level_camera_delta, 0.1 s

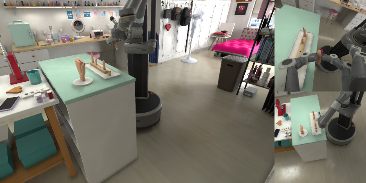R -164 206 1122, -39 62 68, 76 -20 62, 9, tips 0 -20 158, 30 95 176, 0 12 160, -30 94 176. Camera 1238, -1 48 88, 100 2 0

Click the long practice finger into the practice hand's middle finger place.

R448505498504506515491t500506497m500489494r500500500
